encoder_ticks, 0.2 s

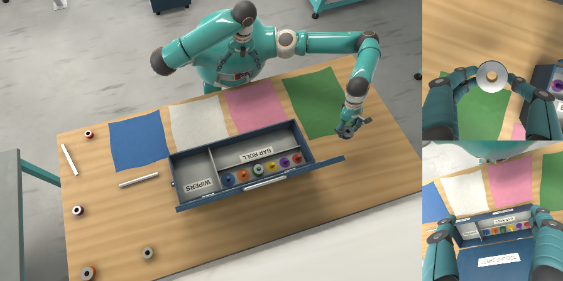R joints 159 48 -60 93 -43 115 -172, 303 -27 370, 0 0 -100, 0 100 0, 126, tips 0 -75 146, 12 74 147, -12 74 147. L joints 103 101 -53 109 -90 92 -32, 525 413 152, 33 15 -93, 40 -92 -1, 47, tips 0 32 145, 12 -33 146, -12 -32 147. Torso joints 343. Base. Camera 931 -187 1180, -39 3 -92, 12 99 -2
3859,2596,1367,3105,1563,3357,95,126,0,-75,146,12,74,147,-12,74,147,3223,3199,1443,3286,1019,3092,1688,47,0,32,145,12,-33,146,-12,-32,147,343,0,0,2048

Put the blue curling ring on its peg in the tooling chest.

3859,2597,1367,3106,1562,3357,95,126,0,-75,146,12,74,147,-12,74,147,3237,3174,1466,3341,1040,3112,1709,32,0,15,140,12,-20,143,-12,-18,144,344,0,0,2048
